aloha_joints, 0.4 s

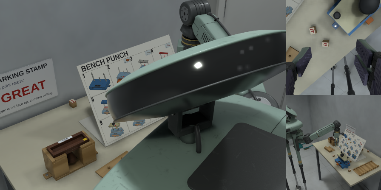R joints 107 111 -73 74 108 -110 -146, 447 -506 1041, 2 1 -100, -87 -49 -3, 70. Torso joints 590. Base. Camera -39 367 1657, 51 -66 -55, -80 -60 -1
[1.869, 1.942, -1.278, 1.286, 1.889, -1.922, -2.548, 0.58, 0.590, 0.000, 0.000, 0.000]

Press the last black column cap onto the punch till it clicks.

done
